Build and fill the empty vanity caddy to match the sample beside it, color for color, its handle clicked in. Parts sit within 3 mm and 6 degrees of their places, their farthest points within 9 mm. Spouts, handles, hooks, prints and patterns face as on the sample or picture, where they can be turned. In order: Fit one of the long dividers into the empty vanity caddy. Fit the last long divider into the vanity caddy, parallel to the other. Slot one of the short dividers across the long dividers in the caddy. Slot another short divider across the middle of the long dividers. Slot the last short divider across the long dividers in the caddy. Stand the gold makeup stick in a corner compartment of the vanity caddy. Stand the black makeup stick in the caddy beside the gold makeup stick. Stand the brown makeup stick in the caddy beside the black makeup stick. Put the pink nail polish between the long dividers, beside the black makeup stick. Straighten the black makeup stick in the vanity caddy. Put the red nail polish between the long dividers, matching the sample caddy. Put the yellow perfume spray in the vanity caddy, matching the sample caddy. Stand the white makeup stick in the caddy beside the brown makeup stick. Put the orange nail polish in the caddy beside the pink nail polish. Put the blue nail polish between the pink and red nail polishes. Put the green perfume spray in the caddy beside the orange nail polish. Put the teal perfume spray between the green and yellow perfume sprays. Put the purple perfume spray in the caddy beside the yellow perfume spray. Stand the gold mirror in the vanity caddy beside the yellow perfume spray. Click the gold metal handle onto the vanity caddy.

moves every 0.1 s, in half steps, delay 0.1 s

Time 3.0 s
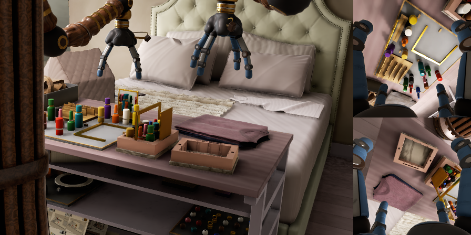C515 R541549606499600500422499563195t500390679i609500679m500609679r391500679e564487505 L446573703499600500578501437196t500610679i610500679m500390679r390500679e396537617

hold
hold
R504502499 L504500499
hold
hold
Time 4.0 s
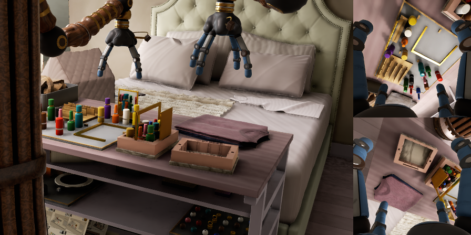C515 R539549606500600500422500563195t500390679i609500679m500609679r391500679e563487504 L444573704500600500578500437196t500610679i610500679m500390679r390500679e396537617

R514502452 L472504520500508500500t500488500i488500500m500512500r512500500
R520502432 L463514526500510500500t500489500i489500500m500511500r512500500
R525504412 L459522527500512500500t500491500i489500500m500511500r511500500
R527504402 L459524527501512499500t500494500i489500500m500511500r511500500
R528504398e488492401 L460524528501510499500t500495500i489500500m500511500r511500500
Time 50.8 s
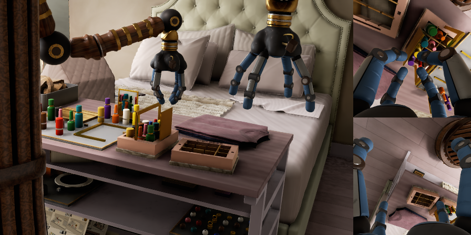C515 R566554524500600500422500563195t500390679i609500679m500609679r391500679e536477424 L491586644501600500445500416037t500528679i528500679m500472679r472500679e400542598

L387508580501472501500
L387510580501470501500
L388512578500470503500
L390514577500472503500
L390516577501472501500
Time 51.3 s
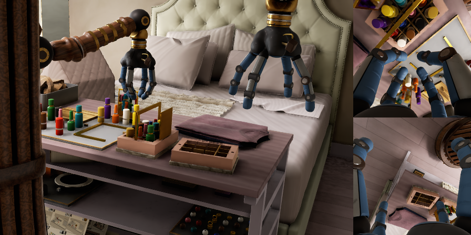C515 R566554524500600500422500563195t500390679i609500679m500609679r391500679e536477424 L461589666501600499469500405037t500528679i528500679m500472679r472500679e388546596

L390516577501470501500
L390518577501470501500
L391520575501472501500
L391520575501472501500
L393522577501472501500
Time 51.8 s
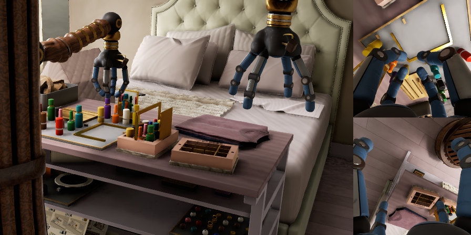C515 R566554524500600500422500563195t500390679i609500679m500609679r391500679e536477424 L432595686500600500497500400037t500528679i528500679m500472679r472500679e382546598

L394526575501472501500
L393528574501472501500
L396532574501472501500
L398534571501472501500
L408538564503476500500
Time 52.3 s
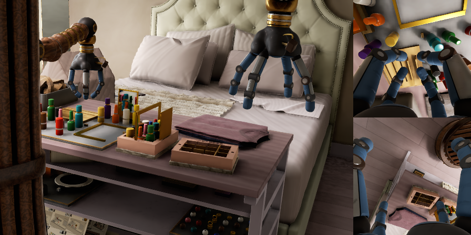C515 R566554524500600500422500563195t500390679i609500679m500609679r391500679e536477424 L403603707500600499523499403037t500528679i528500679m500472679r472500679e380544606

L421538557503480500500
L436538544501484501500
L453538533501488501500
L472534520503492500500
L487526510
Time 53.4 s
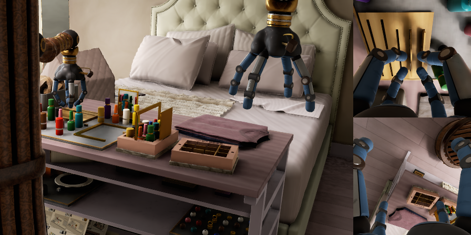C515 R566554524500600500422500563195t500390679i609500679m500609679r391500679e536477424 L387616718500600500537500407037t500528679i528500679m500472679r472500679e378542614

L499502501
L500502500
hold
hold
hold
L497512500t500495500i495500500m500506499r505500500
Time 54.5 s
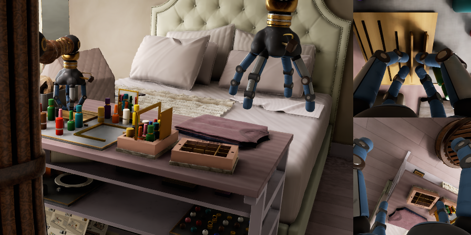C515 R566554524500600500422500563195t500390679i609500679m500609679r391500679e536477424 L388622719499600499538500407023t500522679i522500679m500479679r478500679e379541616

Lt500495500i494500500m500505500r506500500
Lt500495500i494500500m500505500r506500500
Lt500495500i494500499m500506499r506500499
Lt500495500i494500499m500506499r506500499
L497500500t500495497i491500495m500508495r508500495
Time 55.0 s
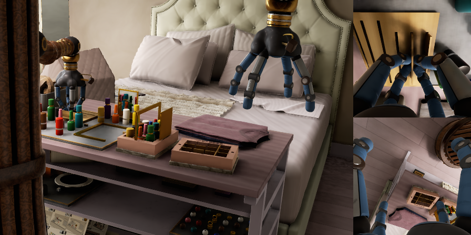C515 R566554524500600500422500563195t500390679i609500679m500609679r391500679e536477424 L388623719499600500538500407010t500515679i515500680m500485680r485501679e379541616

Lt500484490i475501484m499524484r524499484
L497498500t500474480i462501469m499538469r537499470
L497486500t500472479i459501465m499540466r539498467
L500472497r538498469
L511458489500504500500i461502467
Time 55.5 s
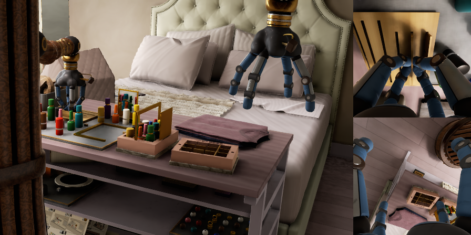C515 R566554524500600500422500563195t500390679i609500679m500609679r391500679e536477424 L388621719500600500538500407004t500512677i511499677m501489677r490502677e379541615

L528446477500510500500r537497470
L552440459500516500500i461503467
L575440445499520499500
L587446435499524499500
L593450429499526499500
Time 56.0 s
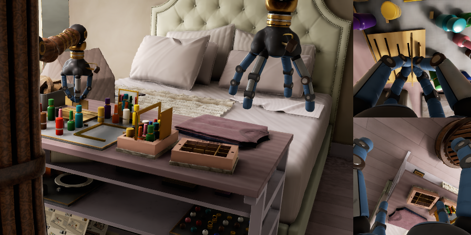C515 R566554524500600500422500563195t500390679i609500679m500609679r391500679e536477424 L401606709500600501525501403003t500512677i511499677m501489677r490502677e380544606

L596456426497528500500
L597458428497528500500
L599462426499528499500i461504467r536496470
L600464425499530499500
L599466423497530500500
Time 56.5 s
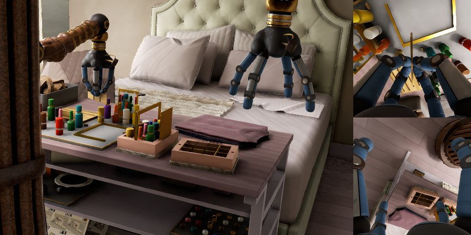C515 R566554524500600500422500563195t500390679i609500679m500609679r391500679e536477424 L428594689500600501499501400003t500512677i511499677m501489677r490502677e382546597

L600468425497528500500
L600470425499528499500m498539468r536495471
L599470426499528499500
L599470426499528499500
L599472423499528499500
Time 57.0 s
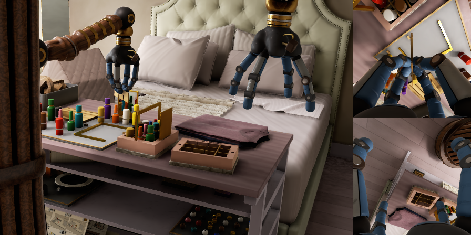C515 R566554524500600500422500563195t500390679i609500679m500609679r391500679e536477424 L456586669499600501473501404003t500512677i511499677m501489677r490502677e388546596

L599476423499530499500
L600476425499530499500
L600478425499528499500i461505467m498539467r536494471
L599480423499528499500
L599480423499528499500
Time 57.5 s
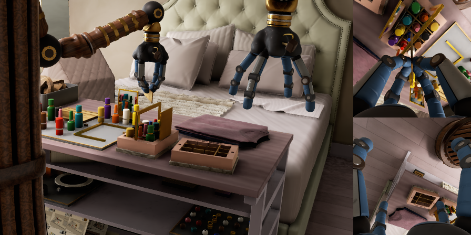C515 R566554524500600500422500563195t500390679i609500679m500609679r391500679e536477424 L485580648499600501448500415003t500512677i511499677m501489677r490502677e401542599

L600482425499528499500e559474520
L600486425499530499500
L597490425499530499500
L597494425497528497500t501474480i461506466r536493471
L596498429499526496500
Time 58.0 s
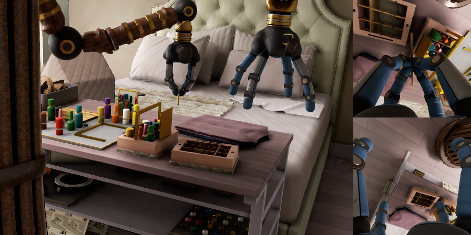C515 R566554524500600500422500563195t500390679i609500679m500609679r391500679e536477424 L513576627498600501426499432003t500512677i511499677m501489677r490501677e418534602

L585506435500524497500
L572514445500522497500
L552526459499516496500
L534540474499510496500t501474480i461507466m497539467r535492471
L514562489
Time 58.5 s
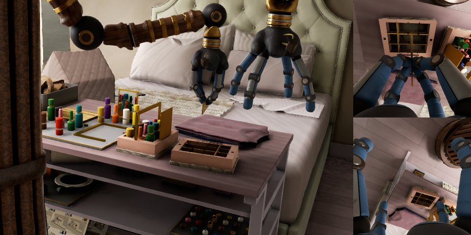C515 R566554524500600500422500563195t500390679i609500679m500609679r391500679e536477424 L533581612499600501415499448003t500511677i511499677m501489677r490501677e431527600

L501578499
L496586501
L494584503
L494574503
L494558503t501474480i461508466r535491472
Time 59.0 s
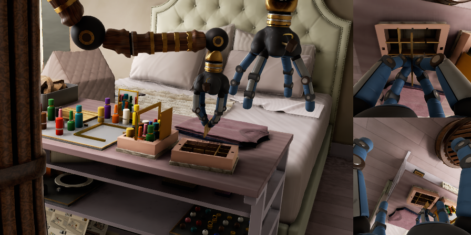C515 R566554524500600500422500563195t500390679i609500679m500609679r391500679e536477424 L535602611499600500414499449003t500511677i511499677m501489677r490501677e431527598

L497540503
L496524501
L496510501
L496502501500500500500
hold
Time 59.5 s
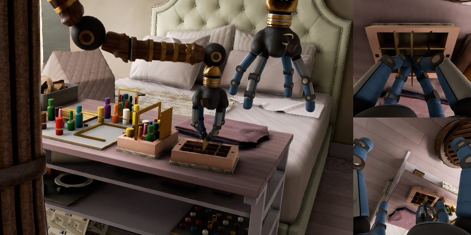C515 R566554524500600500422500563195t500390679i609500679m500609679r391500679e536477424 L535611611500600500414500449003t500511677i511499677m501489677r490501677e431527598

hold
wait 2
L496496499t501474480i461509466r535490472
Lt501474480
Lt501474480
Lt501474480m496539467r535489472
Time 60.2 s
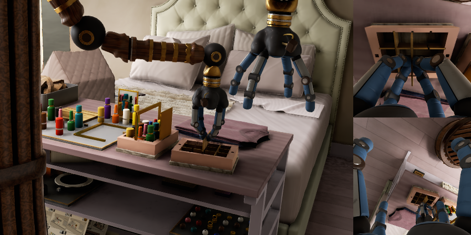C515 R566554524500600500422500563195t500390679i609500679m500609679r391500679e536477424 L534610611500600500414500449003t500511677i511499677m501489677r490501677e431527598

Lt501474480
Lt501474480
L496498499t501474481
L496502499500502497500t501474480
L496504499t501474480i460510466
L496506499500502497500t502474480
L496508499t502474480r534488473
L497512500t502474480
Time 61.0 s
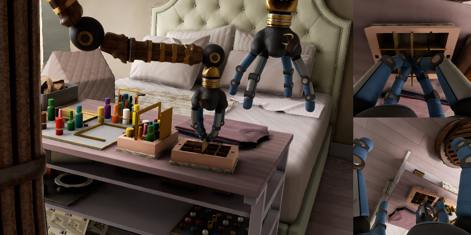C515 R566554524500600500422500563195t500390679i609500679m500609679r391500679e536477424 L534612611501600500413501450003t500511677i511499677m501489677r490501677e430528598

L497510500t502474480
Lt502474480
Lt502474480
Lt502474480
Lt502474480
L497504500t502474480
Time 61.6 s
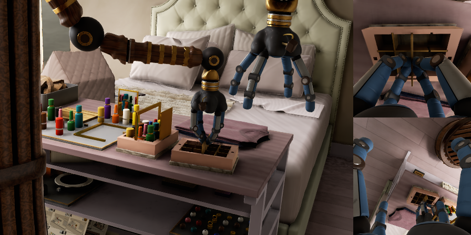C515 R566554524500600500422500563195t500390679i609500679m500609679r391500679e536477424 L534614611502600500413501450003t500511677i511499677m501489677r490501677e430528598

L497516500501498501500t502474480i460511465r534487473
L497522500t502474480
L497524500t502474480
L497518500t502474480m495540466
L496510501t502474480
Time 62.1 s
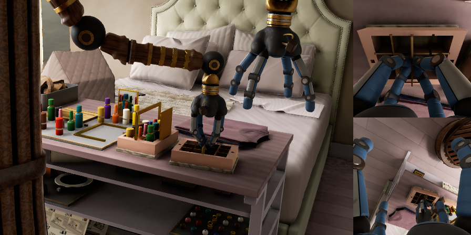C515 R566554524500600500422500563195t500390679i609500679m500609679r391500679e536477424 L534618611501600501414501449003t500511677i511499677m501489677r490501677e432527597

Lt502474480
Lt502474480
Lt502474480
L497498500t501486491i478504485m497522485r519496488
Lt500501500i499500500m500501500r501500500
Li501500500m500499500r499500500
L497496500t500501500i501500500m500499500r498499500
Lt500501499i501500499m499499499r498499499
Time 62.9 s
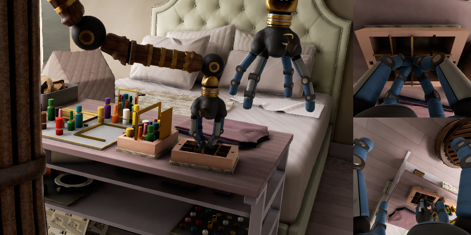C515 R566554524500600500422500563195t500390679i609500679m500609679r391500679e536477424 L534619611501600501414501449008t500514678i513498679m502487678r488502678e432527597

L497494500t500502499i501501499m499498499r498499499
L497490500t500510500i510501499m499490499r489499500
L497484500t500515501i516502500m499485500r484498501
L496478499t500511502m499487501r487499502
L492474500i507501502m499493502r493499502
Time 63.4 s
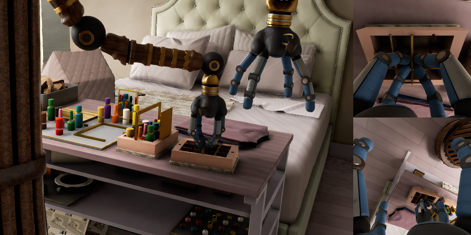C515 R566554524500600500422500563195t500390679i609500679m500609679r391500679e536477424 L534616611501600501414501449031t500526678i524500677m501476677r476500677e431528597

L486478503t500500501i501500501
L477486506499500501500
L476494507
L483502506
L490512501
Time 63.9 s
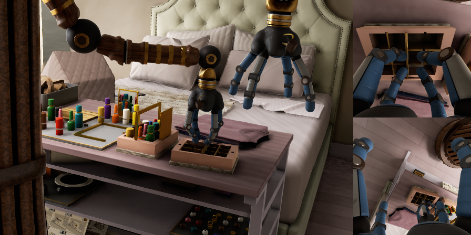C515 R566554524500600500422500563195t500390679i609500679m500609679r391500679e536477424 L530613612501600500414501449037t500528679i528500679m500472679r472500679e426531598

L494516500
L497516500
L496520499
L496518499m501500500
L496512499
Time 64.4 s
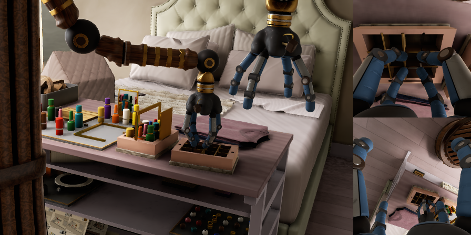C515 R566554524500600500422500563195t500390679i609500679m500609679r391500679e536477424 L530617612500600500414500449036t500528679i527500678m499472679r472500679e427530598

L496508499i501500501
hold
hold
L496494499m501500501
L496478499
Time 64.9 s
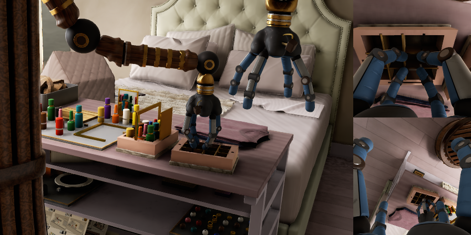C515 R566554524500600500422500563195t500390679i609500679m500609679r391500679e536477424 L530617612500600500414500449036t500528679i528500679m500472679r472500679e427530598

L497448500
L496424499m499500500
L496414499
L496414501
L489424509500496503500
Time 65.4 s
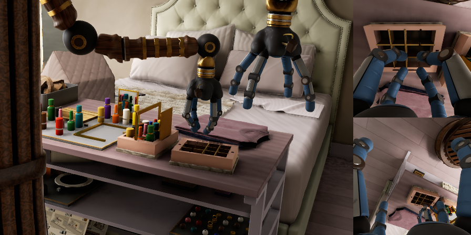C515 R566554524500600500422500563195t500390679i609500679m500609679r391500679e536477424 L529599612501600500414501449036t500528679i528500679m500472679r472500679e425531598

L475438517500492503500
L449454534500486503500
L422464553500478506500
L403474567501472507500
L393484574500470508500
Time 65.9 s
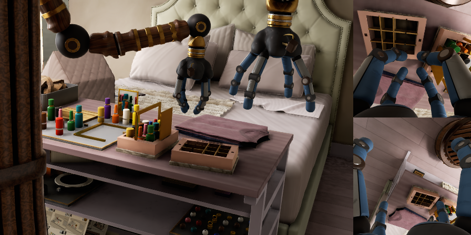C515 R566554524500600500422500563195t500390679i609500679m500609679r391500679e536477424 L514586623498600501423499436036t500528679i528500679m500472679r472500679e415536599

L387492577500468508500
L394496572500470508500
L429500548500480506500
L465500524500490503500
L482500510501494504500
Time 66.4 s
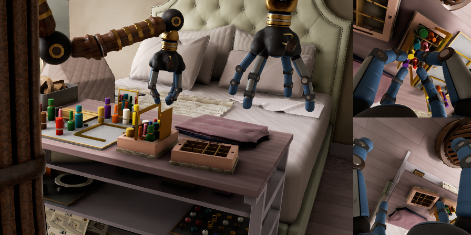C515 R566554524500600500422500563195t500390679i609500679m500609679r391500679e536477424 L492586638494600499438495421036t500528679i528500679m500472679r472500679e404541599

L484500510
L484500510500496503500
L482500510
L482500510500496500500
L482498510500496500500
